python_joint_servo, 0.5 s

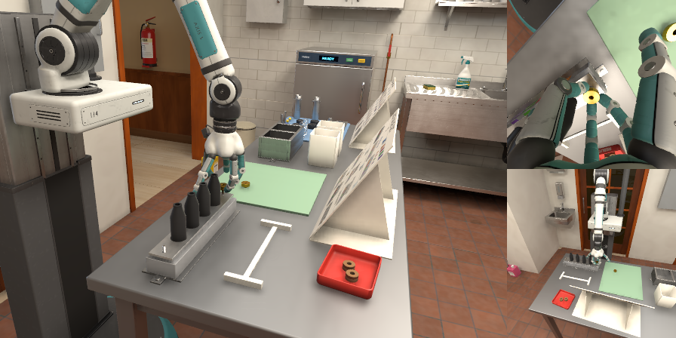R joints -9 31 125 -1 24 10, 470 61 941, -1 -1 -100, 100 0 -1, 23, tips 0 -20 147, 98 -32 140, 11 15 147, -11 16 147, -98 -32 141. Torso joints 798. Base. Camera 837 -796 1348, -29 89 -36, 94 33 4
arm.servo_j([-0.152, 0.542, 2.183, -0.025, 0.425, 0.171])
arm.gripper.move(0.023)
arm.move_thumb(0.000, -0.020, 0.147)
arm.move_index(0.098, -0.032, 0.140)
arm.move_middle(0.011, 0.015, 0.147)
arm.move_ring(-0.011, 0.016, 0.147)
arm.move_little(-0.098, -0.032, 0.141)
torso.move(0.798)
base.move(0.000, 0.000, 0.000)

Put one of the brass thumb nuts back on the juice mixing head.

arm.servo_j([-0.155, 0.570, 2.178, -0.034, 0.399, 0.363])
arm.gripper.move(0.008)
arm.move_thumb(0.000, -0.014, 0.144)
arm.move_middle(0.008, 0.011, 0.145)
arm.move_ring(-0.008, 0.010, 0.145)
